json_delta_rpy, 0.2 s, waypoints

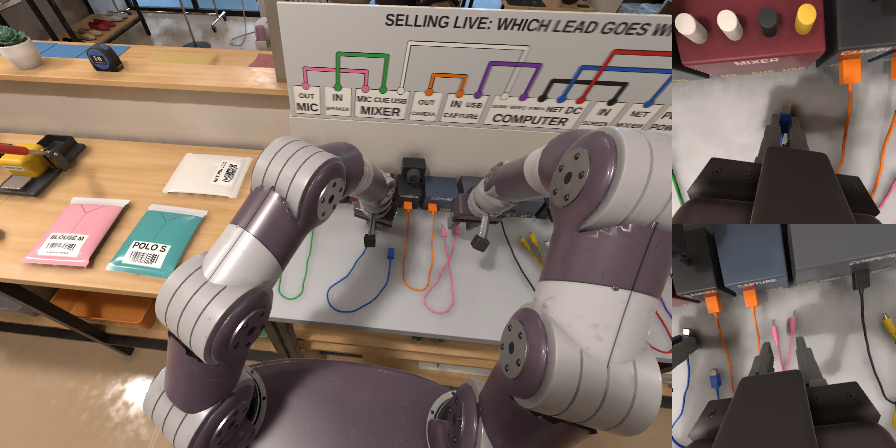R 498 -244 76, 34 2 -94, 3 -100 -1, 34. L 522 -45 17, 33 -10 -94, -28 -96 0, 14. Base. Camera 17 7 649, 61 7 -79, 11 -99 0

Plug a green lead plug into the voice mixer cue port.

{"left": {"position": {"x": -2.0, "y": -0.1, "z": 13.9}, "rotation": {"roll": 0.0, "pitch": 0.1, "yaw": 0.7}, "grip": 0.00}, "base": {"forward": 0.0, "left": 0.1, "turn_left": 0.0}}
